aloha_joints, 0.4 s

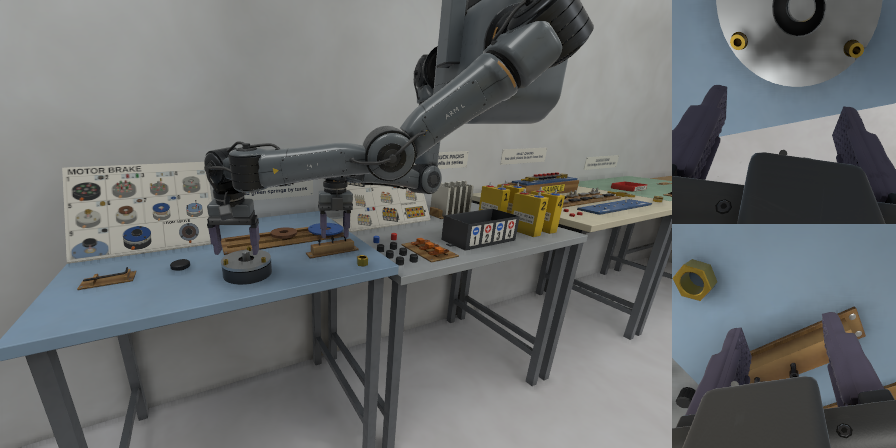R joints -1 -6 -23 106 -18 -107 -52, 383 -41 931, 1 2 -100, 100 3 1, 56. L joints 46 -8 0 44 -36 -88 -54, 640 87 945, 0 -12 -99, -100 9 -1, 82. Torso joints 552. Base. Camera 474 829 1238, -10 -95 -31, -99 11 0
[0.794, -0.147, 0.005, 0.762, -0.628, -1.543, -0.935, 0.87, -0.012, -0.112, -0.399, 1.846, -0.311, -1.873, -0.904, 0.60, 0.552, 0.000, 0.000, 0.000]

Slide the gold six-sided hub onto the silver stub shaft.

[0.795, -0.146, 0.004, 0.761, -0.627, -1.541, -0.935, 0.87, -0.111, -0.036, -0.587, 1.930, -0.314, -1.873, -0.749, 0.60, 0.552, 0.000, 0.000, 0.000]
